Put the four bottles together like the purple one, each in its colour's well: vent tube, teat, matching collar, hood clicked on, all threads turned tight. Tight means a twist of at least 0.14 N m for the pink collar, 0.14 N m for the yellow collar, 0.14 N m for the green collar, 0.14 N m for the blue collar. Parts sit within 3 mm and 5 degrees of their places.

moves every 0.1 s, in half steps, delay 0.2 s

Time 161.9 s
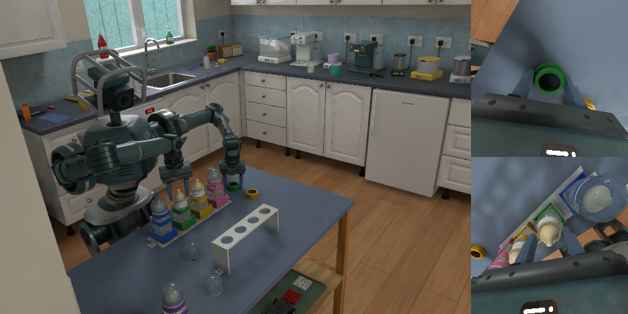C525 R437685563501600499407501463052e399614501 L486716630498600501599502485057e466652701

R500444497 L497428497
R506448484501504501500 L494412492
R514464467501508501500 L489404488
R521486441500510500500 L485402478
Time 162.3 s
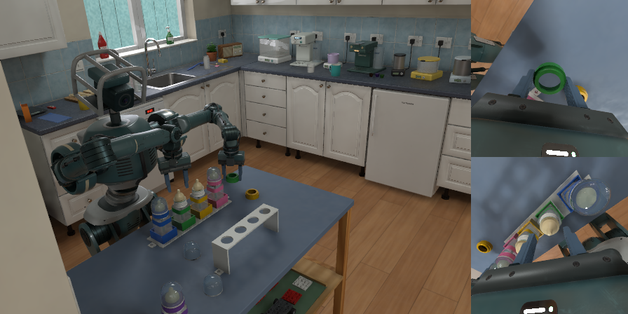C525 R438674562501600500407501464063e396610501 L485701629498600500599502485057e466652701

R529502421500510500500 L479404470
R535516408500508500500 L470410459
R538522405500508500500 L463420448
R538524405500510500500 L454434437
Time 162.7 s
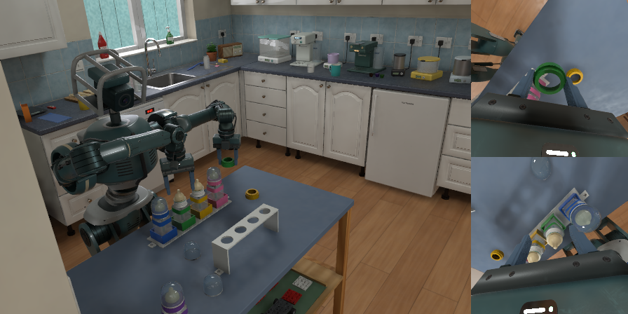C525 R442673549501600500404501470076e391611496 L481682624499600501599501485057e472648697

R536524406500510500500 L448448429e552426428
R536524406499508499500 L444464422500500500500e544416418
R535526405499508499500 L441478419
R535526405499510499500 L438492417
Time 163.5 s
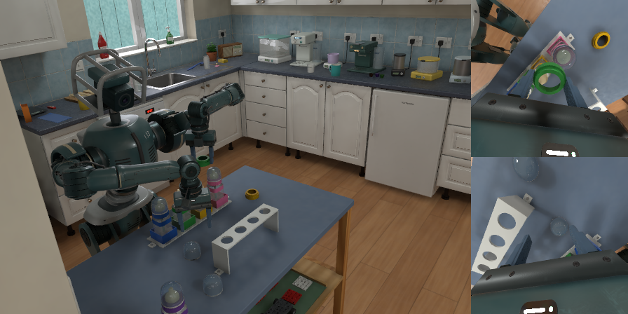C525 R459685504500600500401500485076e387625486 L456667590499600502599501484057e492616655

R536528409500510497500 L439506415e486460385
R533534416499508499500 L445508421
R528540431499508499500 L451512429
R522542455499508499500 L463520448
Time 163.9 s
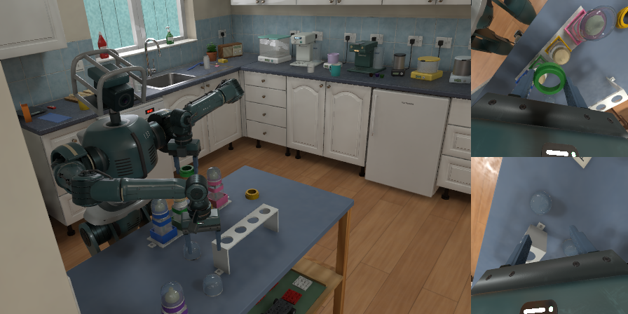C525 R466690485501600501400501491076e390630487 L444668574499600502599502484057e490608635

R513540477499508499500 L477526469
R507530493 L491524486
R501516499 L498516496
R500508503 L500508500
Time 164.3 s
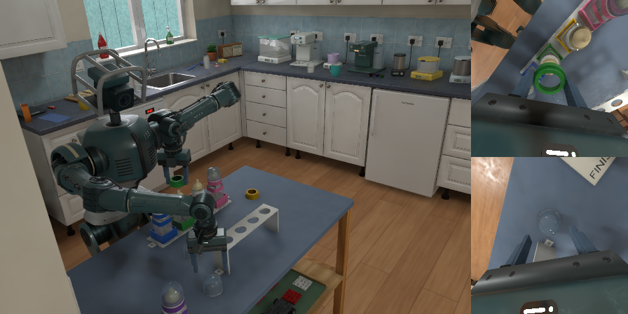C525 R469700476501600500400501497076e396637489 L436673564498600501599502485057e487606619

hold
R500500500
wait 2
R500522500 L504524498499490510500
R499544499 L508548497497480521500e527538524
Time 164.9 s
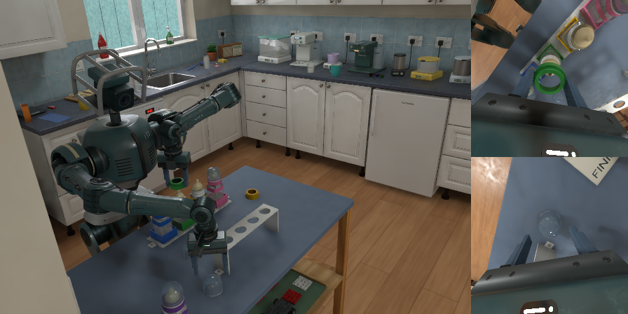C525 R469701477501600500400501497076e396638489 L436674564498600501599502484057e487607619

R500556500 L510550498494478527500
R500552500 L504540498496476526500
R500538500 L500528500501472517500
R500524500500500500475 L500518500505468507500
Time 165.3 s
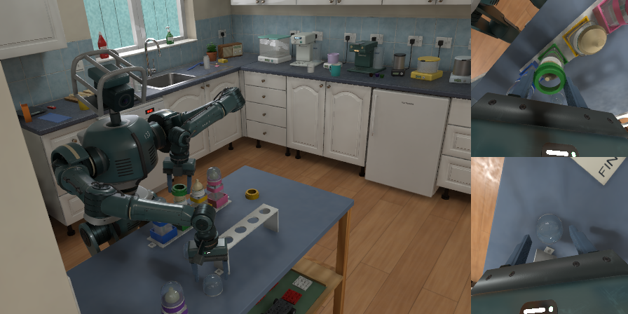C525 R469709476501600500400501497076e396642489 L438681564485599498599515496057e492614623

R499514501 L496510499507466501500
R499508501 L494506497508466497500
L494506497508472488500
L494506497507476480500e471458460
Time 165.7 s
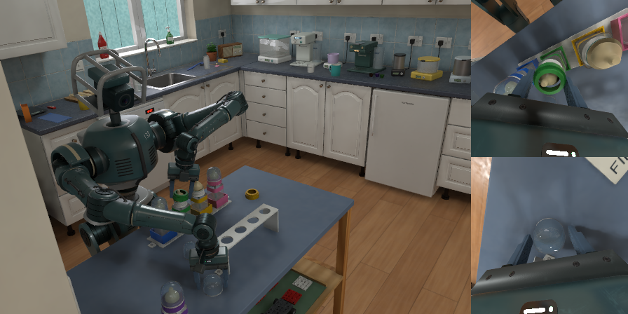C525 R469715477501600500400501497067e396645490 L437686563478597496595523520057e494617625

L496506499510478474500
L499508499510474474500
L501508499506450484500
L503508500503424494500e481474494
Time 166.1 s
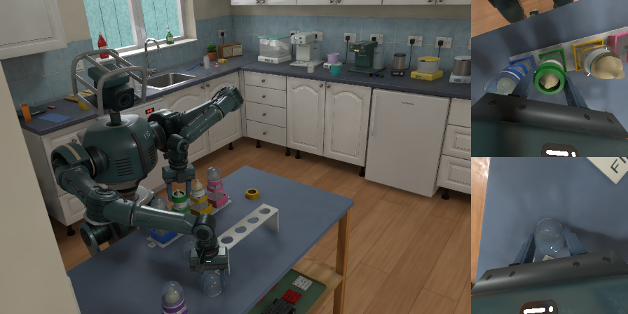C525 R469715477501600500400501497054e396645489 L436687563492600500592508540057e488609617

L501506501500414500500e482474502
L501506501499412499500
L500506500499412499500
L500508500500412500500
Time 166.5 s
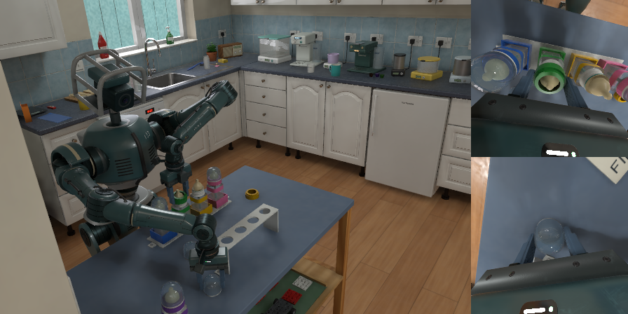C525 R469715477501600500400501497054e396645489 L437688563499600502555499584057e482601614

L500508500500412500500e477472498
L497508500499410499500e471468496
L497508497499410499500e471470496
L500506497500418500500e471474496
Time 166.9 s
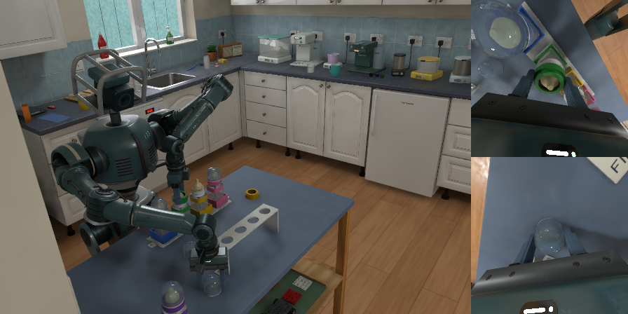C525 R469715477501600500400501497054e396645489 L437688563499600501491498600057e477595614

L501508499500450500500
L499510499497486500500
L499510499499520501500
L500508497499546501500
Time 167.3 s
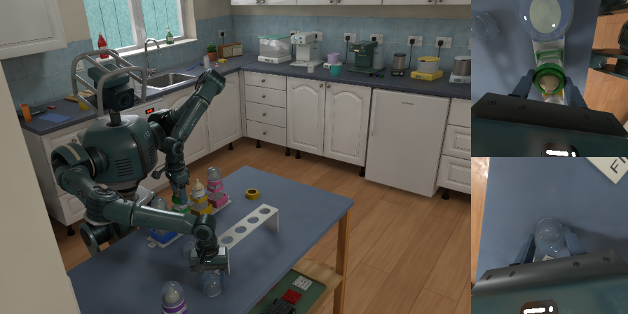C525 R469715477501600500400501497054e396645489 L437689564499600502446498584057e473592613

L498502496497574503500
L500504497499598504500e533534500
L500504497499608504500
L500504497500608503500
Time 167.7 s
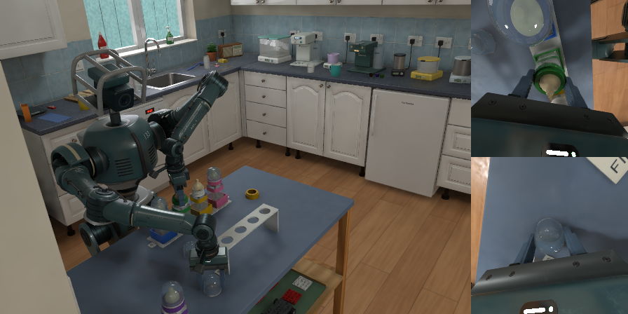C525 R469715477501600500400501497054e396645489 L437690564499600502486498599057e478597613

L500504497500608503500
L499504499500610503500e523534499
L499504499500610503500
L499504499500608503500
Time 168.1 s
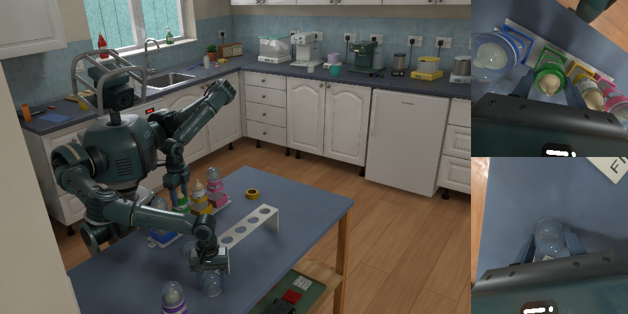C525 R469715477501600500400501497054e396645489 L437690563499600502562499579057e484604613

L500504500500608503500e518532498
L500504500500608503500
L500504500500610503500e513528498
L500506500501610501500
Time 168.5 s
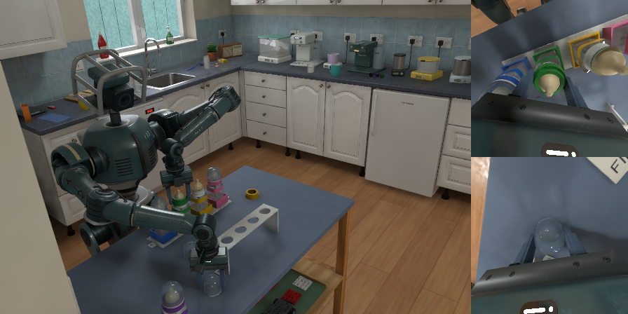C525 R469715477501600500400501497054e396645489 L437690563499600502600501509057e488611613

L500506500501608501500
L501504499501608501500e511526497
L503506500501608501500
L503506500501610501500e508524497
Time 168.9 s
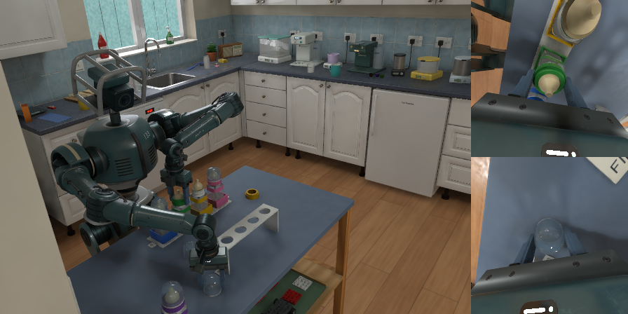C525 R469715477501600500400501497054e396645489 L437690563499600502575502434057e490616612

L503506500499608501500
L503506500499608501500
L501506499500608500500e507522495
L503506497500608500500
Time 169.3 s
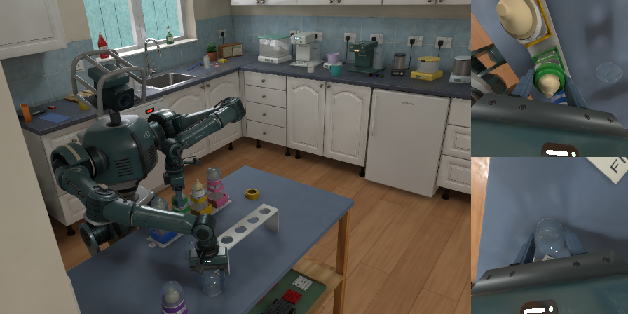C525 R469715477501600500400501497054e396645489 L437691563499600502503502400057e492622612

L503506497500610500500e506520497
L503506497499610501500
L503506497499608501500e506520500
L503506497499608501500
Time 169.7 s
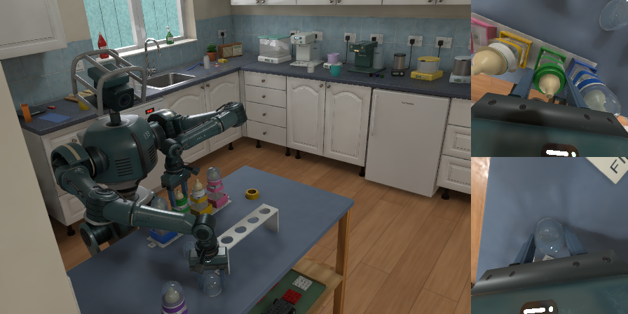C525 R469715477501600500400501497054e396645489 L436691564500600502429501429057e493626611

L503506497499608501500e506516503
L503506497497608503500
L501506496497610503500
L501506496499604501500
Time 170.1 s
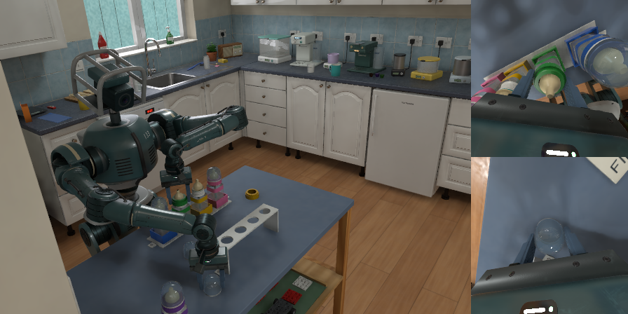C525 R469715477501600500400501497054e396645489 L437691564500600502400499502057e494629611

L501506496499576501500e501512499
L501504496499542501500
L503504497499518501500
hold
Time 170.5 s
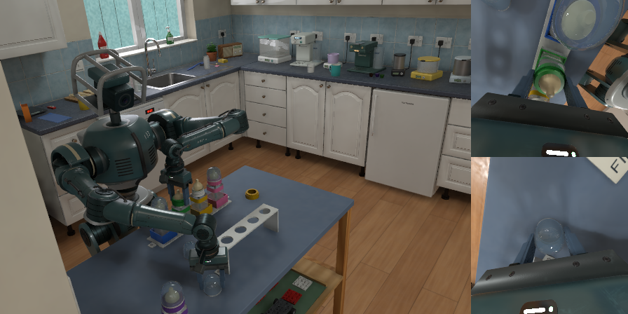C525 R469715477501600500400501497054e396645489 L437691563499600502421499562057e494631611

hold
L500504497497502500510
hold
L501504499
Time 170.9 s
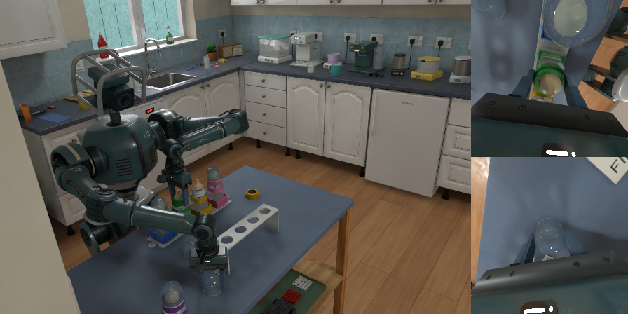C525 R469715477501600500400501497054e396645489 L437691563499600502424498565057e495632611

L503500500500500500500
L500500500500492500500
L500500500500456500500
L500500500500418500500e496488499
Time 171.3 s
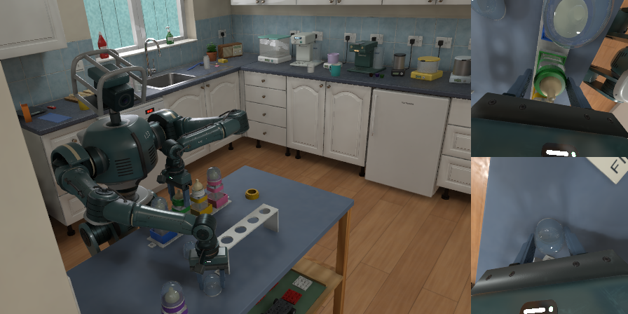C525 R469715477501600500400501497054e396645489 L437691563499600501424499565067e495632611

L500500500501400499500
L500498500501398499500
L500498500500400500500e496480504
L500500500499400499500
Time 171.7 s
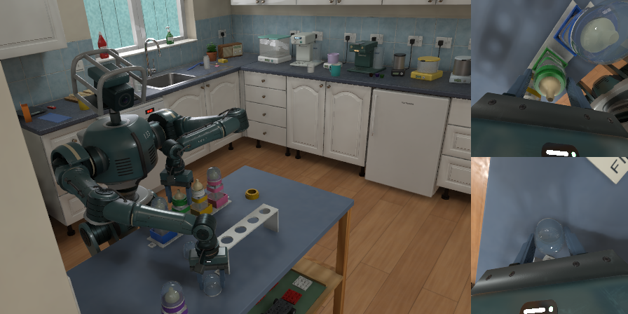C525 R469715477501600500400501497054e396645489 L437692563499600501400499510067e494630611

L500500500501402499500
L500500500501400499500
L501500501501400499500e496480502
L500500500500402500500
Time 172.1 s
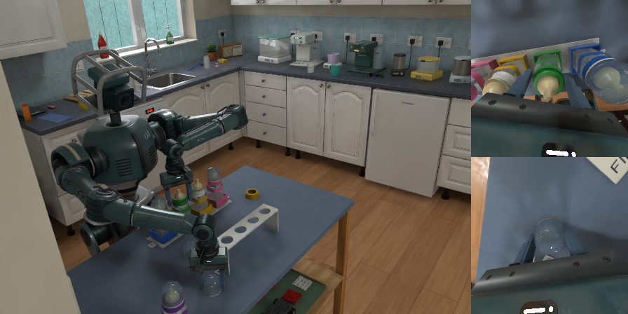C525 R469715477501600500400501497054e396645489 L437691563499600501416500446067e494627612

L500500500499400499500
L500500500500400497500e494482500
L500498500501400499500
L500498500501400499500e493478502
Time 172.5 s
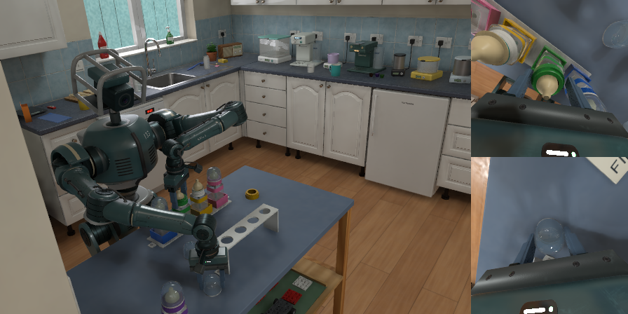C525 R469715477501600500400501497054e396645489 L437691563499600501486501401067e492622612

L500500500500400500500
L500500500500402500500e492476503
L500500500501400499500
L500500500501400499500
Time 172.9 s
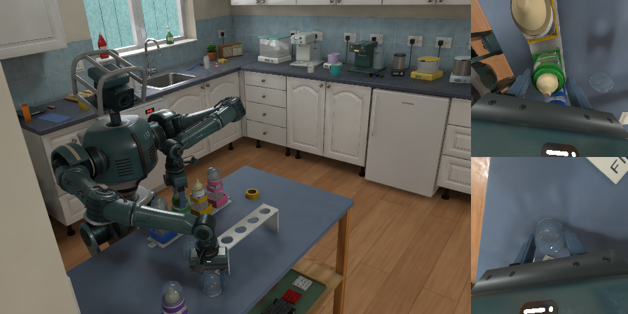C525 R469715477501600500400501497054e396645489 L437691563499600501558502418067e491617612

L501500499499400499500
L501498499499400499500e487474502
L500498500501402499500
L500500500501402499500
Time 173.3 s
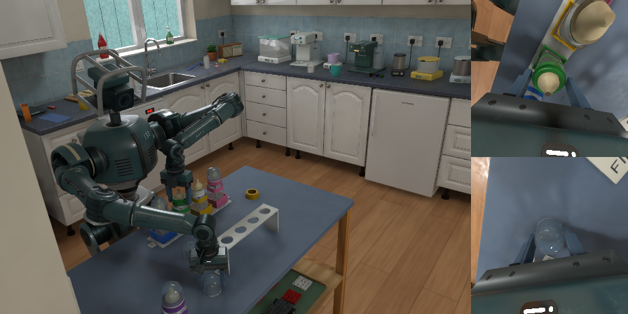C525 R469715477501600500400501497054e396645489 L437691563499600501598501481067e488612613

L500500500500400500500e486474501
L500500503500400500500
L500500500500402497500
L500500500500404497500e480472498
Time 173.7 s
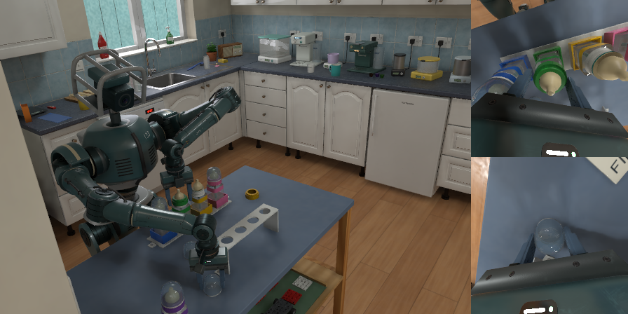C525 R469715477501600500400501497054e396645489 L437691563499600501584500554067e486607613

L500498500500420500500
L500498500500442500487
L500500500500462500500
L500500500500482500500
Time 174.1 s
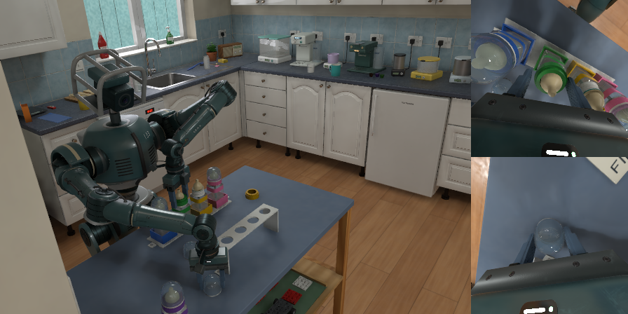C525 R469715477501600500400501497054e396645489 L437691563499600502534499594066e482602613

L500500500500514500500
L500502500500544500500e506508500
L501502499499574501496
L501502499500594503500
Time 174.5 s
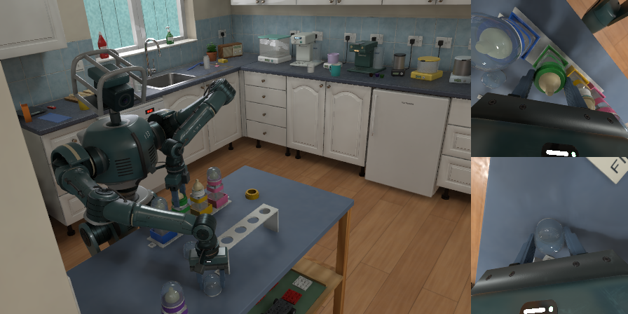C525 R469715477501600500400501497054e396645489 L437691563499600502527499596057e482602613

L501502499500602500500e517528496
L499502499500606500500
L500502500499606501500e513526498
L501502499500606503500
